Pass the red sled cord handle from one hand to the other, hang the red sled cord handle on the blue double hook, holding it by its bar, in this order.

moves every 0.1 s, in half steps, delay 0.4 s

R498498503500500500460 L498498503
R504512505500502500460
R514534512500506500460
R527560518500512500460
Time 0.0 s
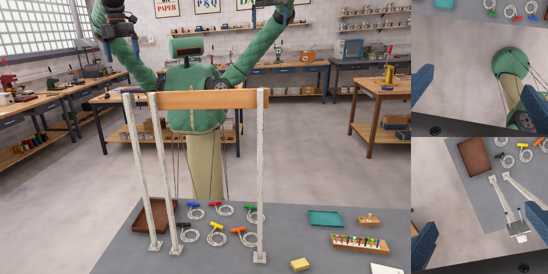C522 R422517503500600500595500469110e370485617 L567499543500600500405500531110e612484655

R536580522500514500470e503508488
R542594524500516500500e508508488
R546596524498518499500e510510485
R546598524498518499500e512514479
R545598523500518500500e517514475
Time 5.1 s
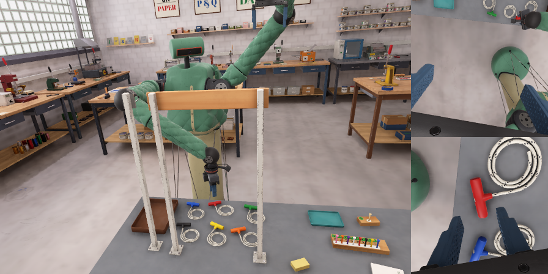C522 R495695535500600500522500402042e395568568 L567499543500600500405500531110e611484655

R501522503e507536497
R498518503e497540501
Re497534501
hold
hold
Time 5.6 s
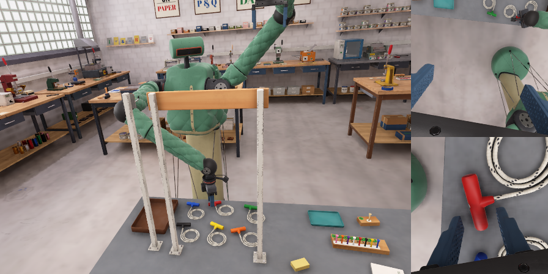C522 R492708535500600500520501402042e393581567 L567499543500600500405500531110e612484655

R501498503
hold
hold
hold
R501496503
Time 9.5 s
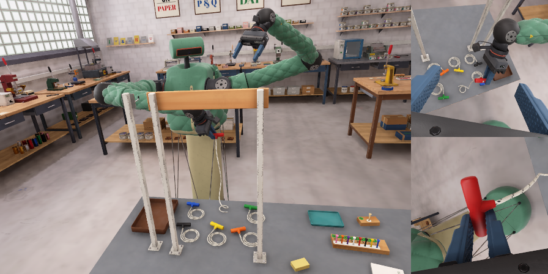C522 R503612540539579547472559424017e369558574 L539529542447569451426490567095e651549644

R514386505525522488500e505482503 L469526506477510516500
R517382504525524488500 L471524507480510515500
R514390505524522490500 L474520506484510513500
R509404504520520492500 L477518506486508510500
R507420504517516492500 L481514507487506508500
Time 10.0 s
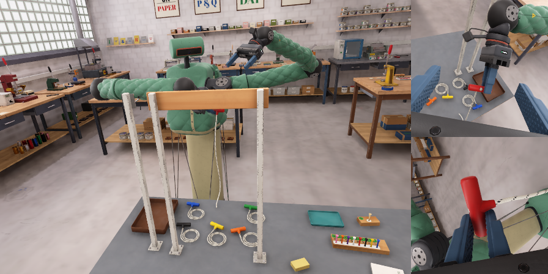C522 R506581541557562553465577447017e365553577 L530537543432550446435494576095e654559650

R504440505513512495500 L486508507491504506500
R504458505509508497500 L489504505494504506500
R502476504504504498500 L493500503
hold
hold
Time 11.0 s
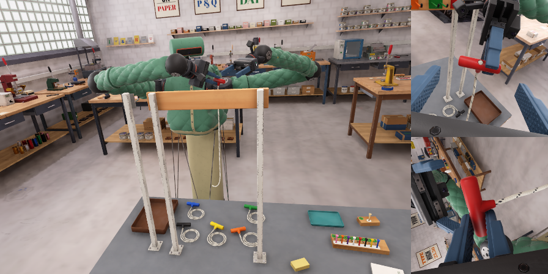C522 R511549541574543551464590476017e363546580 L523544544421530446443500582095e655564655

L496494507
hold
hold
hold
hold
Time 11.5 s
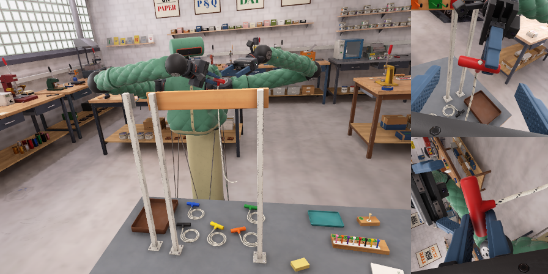C522 R511549541574543551464590476017e363546580 L523544545421530446443500582095e655564656

hold
hold
hold
hold
hold
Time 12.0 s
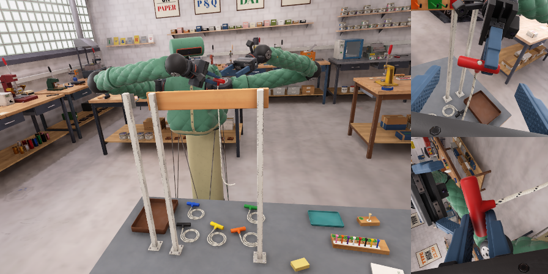C522 R510549541574543551464590476017e363546580 L523544545421530446443500582095e655564655

hold
hold
hold
hold
hold
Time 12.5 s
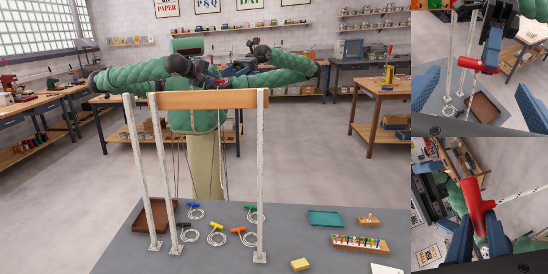C522 R510549541574543551464590476017e363546580 L523544545421530446443500582095e655564655

hold
hold
hold
hold
hold
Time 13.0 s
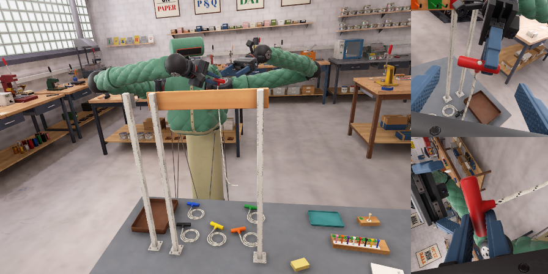C522 R510549541574543551464590476017e363546580 L523544545421530446443500582095e655564655

hold
hold
hold
hold
hold
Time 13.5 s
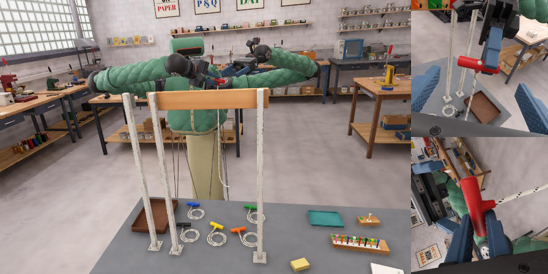C522 R510549541574543551464590476017e363546580 L523544545421530446443500582095e655564655

hold
hold
hold
hold
hold
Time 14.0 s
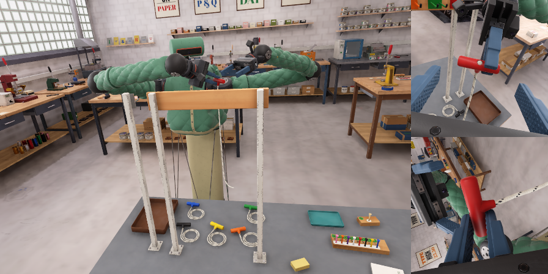C522 R510549541574543551464590476017e363546580 L523544545421530446443500582095e655564655

hold
hold
hold
hold
hold
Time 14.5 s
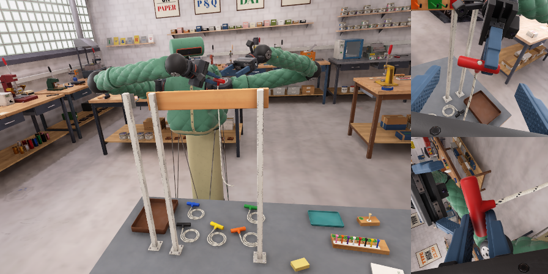C522 R510549541574543551464590476017e363546580 L523544545421530446443500582095e655564655

hold
hold
hold
L481504492498500503500
L464512478496498507500
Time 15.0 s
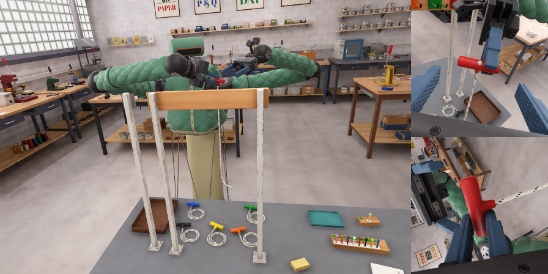C522 R510549541574543551464590476017e363546580 L523544545421530446443500582095e655564655

L452516470494498508500
L452514470496500507500
R498498503 L459512475498500503500
L466506482
L475502490
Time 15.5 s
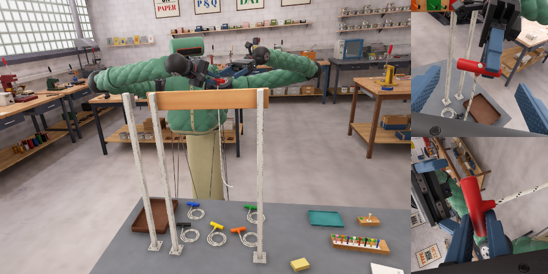C522 R510549542574543551464590476017e363546580 L520545542421528445443500582095e655564651

L482500495
L488498499
hold
hold
hold
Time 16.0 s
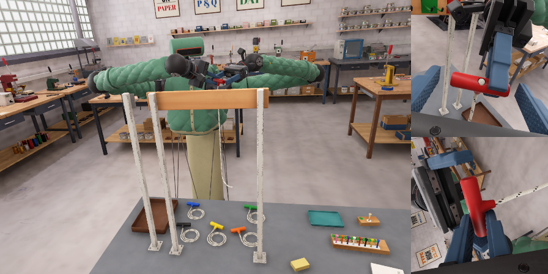C522 R510549541574543551464590476017e363546580 L511549535420524445443499582095e653566637

L498498503499500502460
L498498503499500502460
L498496503500500500460
L498494503500500500464
hold
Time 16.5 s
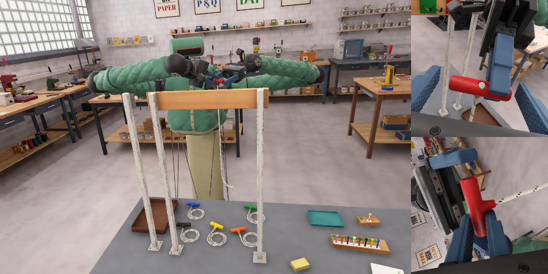C522 R510549541574543551464590476017e363546580 L509549535420524444443500582095e653567635

hold
hold
hold
hold
hold
R498496503500500500500
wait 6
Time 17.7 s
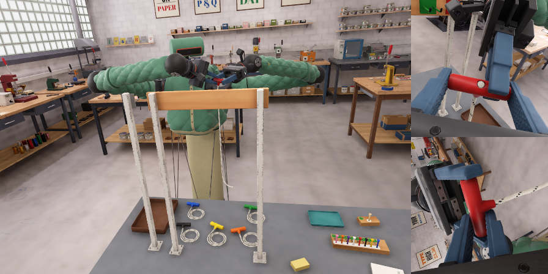C522 R510549541575543551464590476017e363546580 L509549535420524445443499582069e653567635

hold
R498498503500500500525
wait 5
R477484492
R454472479 L499496502501498498500
R438464467 L499492487502492497500
R437464465 L501488469505486496500
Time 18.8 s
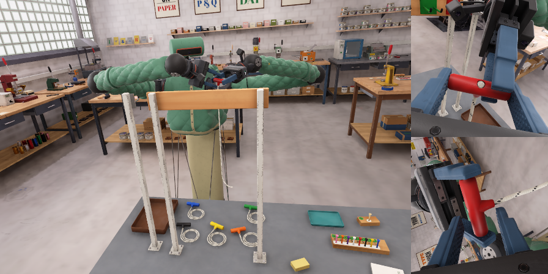C522 R510549541575543551464590476042e363546580 L509549534420523444443499582069e653567635

R443466466 L509482448509478494500
R456472473500498500500 L514476432511472491500
R469478482 L518474427511470491500
R479484488 L518474427513468492500e440592356
R487488498 L518472427513466492500
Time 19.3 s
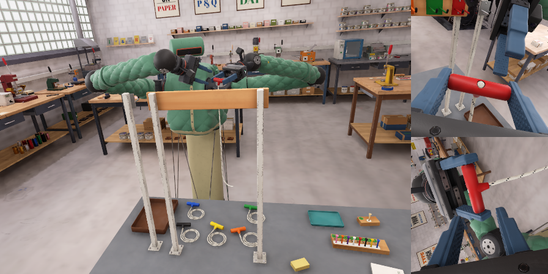C522 R501544535575543551464590476042e359545582 L509548532423525442440499580069e652569630

L514470430511466491500
L514472430512466489500
L514470430512466489500
R499498504 L515470431512466489500
L518472430513468492500
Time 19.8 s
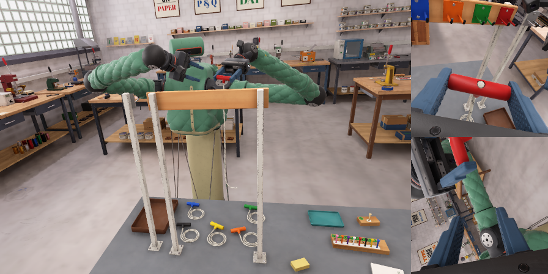C522 R492538528574543551464590476042e358544582 L515543511444539427420496560069e640589597

L517476439510472492500e447480443
R499496504 L515478450508474491500e458476455
Re514504493 L512480465506480494500e464482464
L505484475505486496500e470490473
L502488487502492497500e482498483
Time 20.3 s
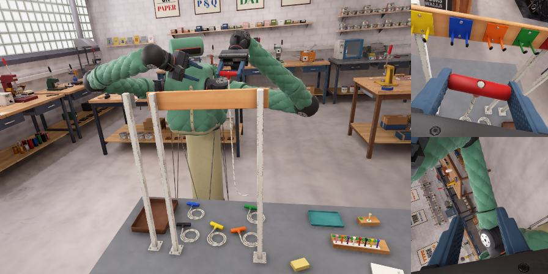C522 R491538529574543551464590476042e357544582 L519536492470552420406497534069e620592571

Le491504492
hold
hold
L498496503
hold
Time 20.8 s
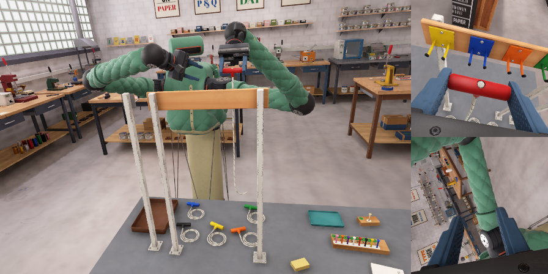C522 R491538529574543551464590476042e357542583 L522533482485557420402500519069e613586564

hold
hold
hold
hold
hold
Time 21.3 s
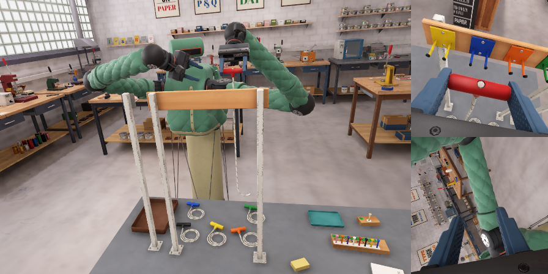C522 R492538529574543551464590476042e358544583 L522533481486557419402501518069e612586563

hold
hold
hold
hold
hold
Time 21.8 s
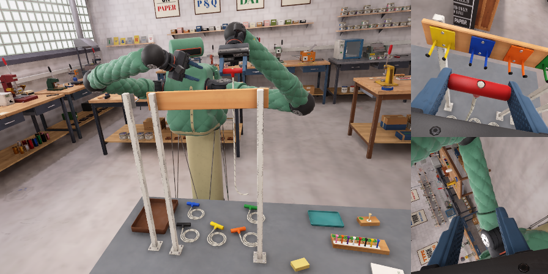C522 R492538529574543551464590476042e358544583 L522533481486557419402501518069e613586564

hold
hold
hold
hold
hold
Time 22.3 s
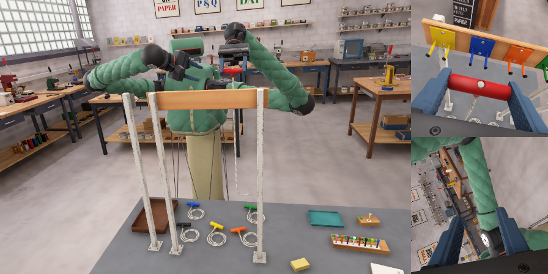C522 R492538529574543551464590476042e358544583 L522533481486557419402501518069e613586564

hold
hold
hold
hold
L496504485
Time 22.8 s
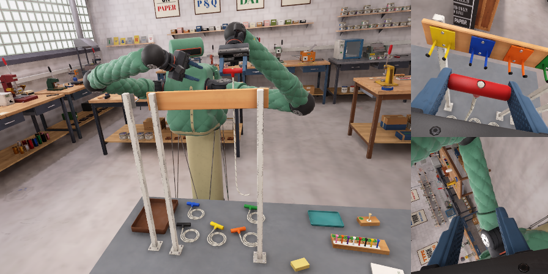C522 R492538529574543551464590476042e358544583 L522533481486557419402501518069e613586564

L490514464
L486522449
L486522445499500502500
L487518448
L489516452
L489514459500500500500
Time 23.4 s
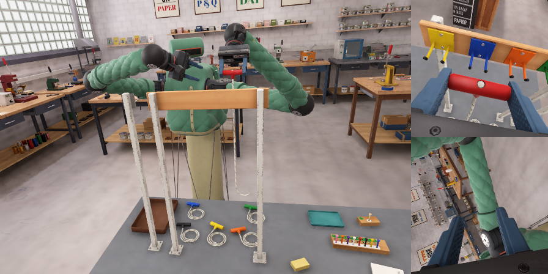C522 R492538529574543551464590476042e358544583 L521535478485558420402501518069e611587562

L490514464
L491518474
L494522484
L497522493
L500518500
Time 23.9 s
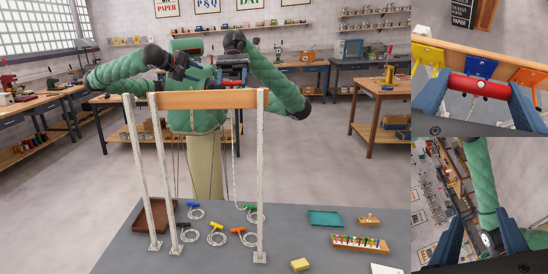C522 R492538529574543551464590476042e357543583 L519541463485558420402500518069e606591558

L499512504
L497508505
hold
hold
hold
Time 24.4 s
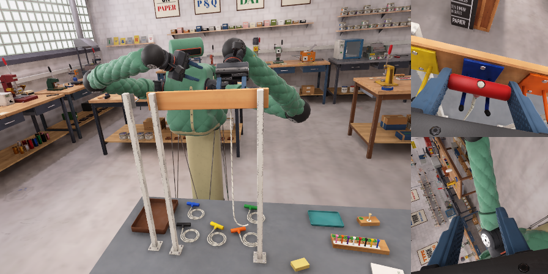C522 R491538529574543551464590476042e358543583 L518547458485558420402500518069e606594558

hold
hold
hold
L498496503500500500519
hold
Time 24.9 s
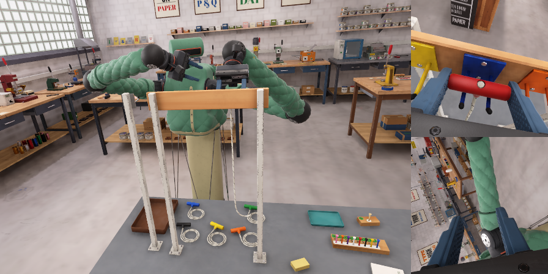C522 R491538529574543551464590476042e357543583 L517549458485558420402500518069e606594559

hold
hold
hold
hold
hold
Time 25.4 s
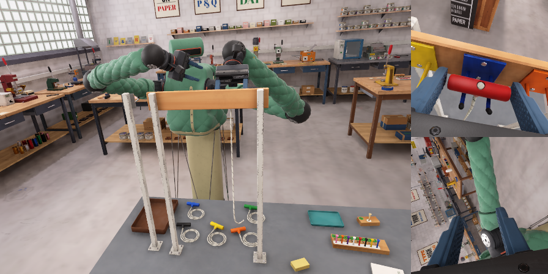C522 R492538529574543551464590476042e358543583 L517549458485558420402500518088e606594559

hold
L503484521
L505470539e508488506
L509456559
L511448570
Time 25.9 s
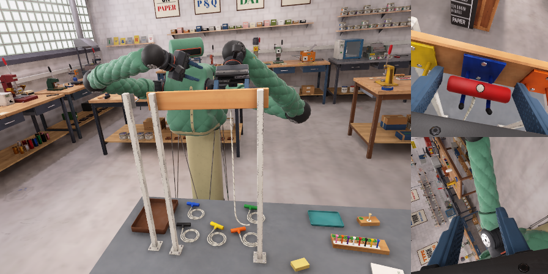C522 R492538529574543551464590476042e358543583 L517549458485558420402500518088e606594559

L513444574
L511448570
L509456559
L507462551
L504472537
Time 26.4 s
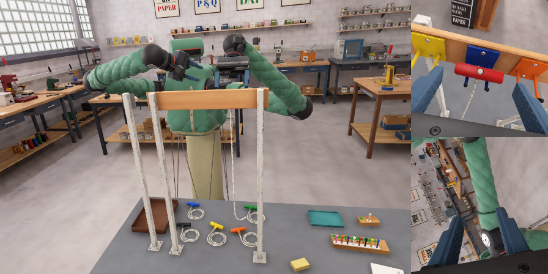C522 R492538529574543551464590476042e357544583 L519541469485558420402500518088e610590561

L503478528
L500486517
L499492509
hold
hold
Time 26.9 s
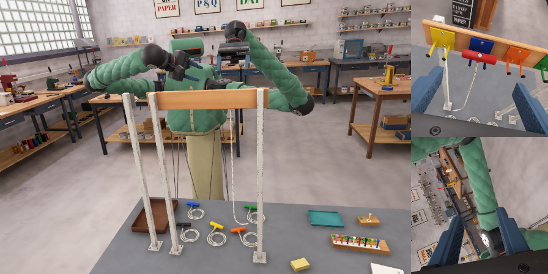C522 R491538529574543551464590476042e358544583 L522531483485558420402500518088e612586563

hold
hold
hold
hold
hold
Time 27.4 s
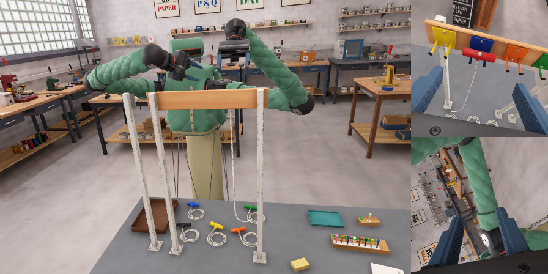C522 R492538529574543551464590476042e358544583 L522530484485558420402500518088e612586563

hold
hold
hold
hold
hold
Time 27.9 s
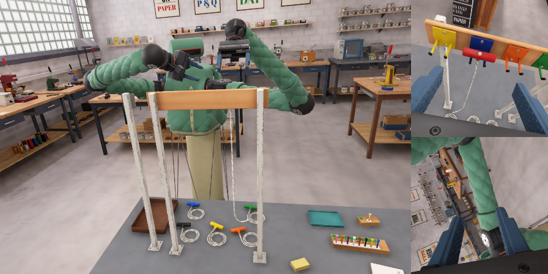C522 R492538529574543551464590476042e358544583 L522530484485558420402500518088e612586563

hold
hold
hold
hold
hold
